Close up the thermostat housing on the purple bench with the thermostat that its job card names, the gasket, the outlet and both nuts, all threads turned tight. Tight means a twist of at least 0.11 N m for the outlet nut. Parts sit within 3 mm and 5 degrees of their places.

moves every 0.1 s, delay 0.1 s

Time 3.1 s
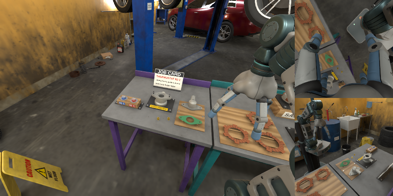C538 R579582333500600500400500495160t500407658i593500658m500593658r407500658e576553271

hold
R500497500
R500490500e500491500
R500482500e500482500
R500477500e500477501
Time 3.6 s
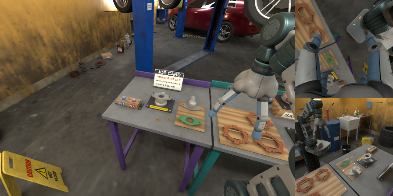C538 R579581333500600500400500495160t500407658i593500658m500593658r407500658e575554271

R500474500e500478502
R500476500e500478502
R500480500e500479500
R500486500e500480496
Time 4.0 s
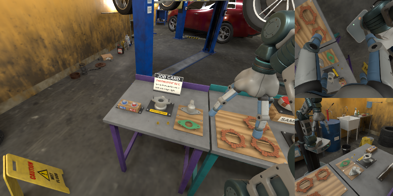C538 R579580333500600500400500496160t500407658i593500658m500593658r407500658e575554272

hold
hold
hold
hold
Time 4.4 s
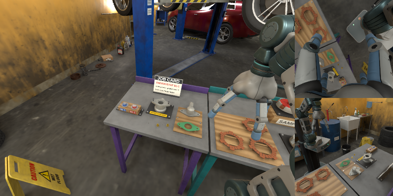C538 R579582333500600500400500495160t500407658i593500658m500593658r407500658e575553271

hold
B500500501
B502500505
B506500513
B509500523
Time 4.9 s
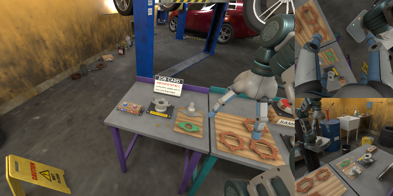C538 R579581333500600500400500496160t500407658i593500658m500593658r407500658e576553271

R499500502 B512500532
R499500500 B515501539
B518501546
R499500501 B521501552
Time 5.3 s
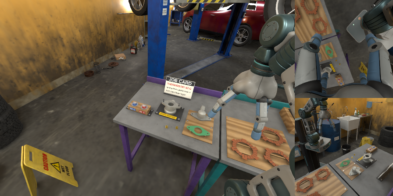C538 R579582333500600500400500496160t500407658i593500658m500593658r407500658e576553270

B524501558
B526502564
B528502569
B529502571
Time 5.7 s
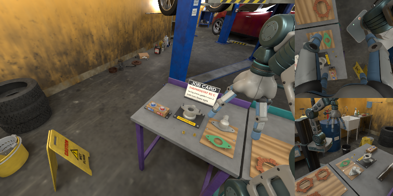C538 R579582333500600500400500496160t500407658i593500658m500593658r407500658e576553269

B530502574
B532502578
B533503580
R499500501 B533503581
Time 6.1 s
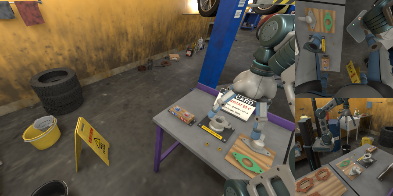C538 R579582333500600500400500496160t500407658i593500658m500593658r407500658e576553268

R499500500 B532503580
B532503577
B531503576
B530502573
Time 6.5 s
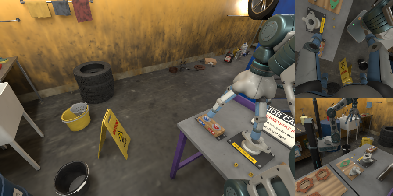C538 R579582333500600500400500496160t500407658i593500658m500593658r407500658e576553268

B529502569
B527502566
B525502562
B522502555
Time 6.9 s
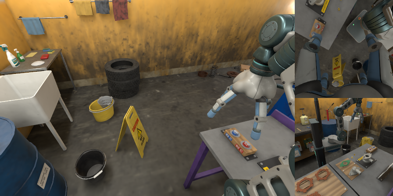C538 R579582333500600500400500495160t500407658i593500658m500593658r407500658e576553269

B520502548
B517501541
B514501534
R501500499 B511501527
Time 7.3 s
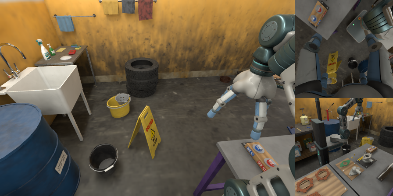C538 R579582333500600500400500496160t500407658i593500658m500593658r407500658e576553270

B507501520
B504501512
B501501505
B500501497
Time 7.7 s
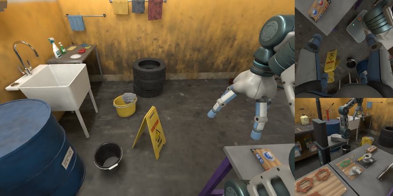C538 R579582333500600500400500495160t500407658i593500658m500593658r407500658e575553271

B501501489
B502501481
B503501474
R501500499 B503501467
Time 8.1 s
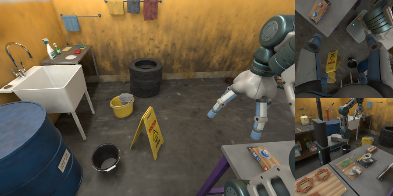C538 R579582333500600500400500496160t500407658i593500658m500593658r407500658e575553271

B504501461
B505501455
B505501449
B506501443
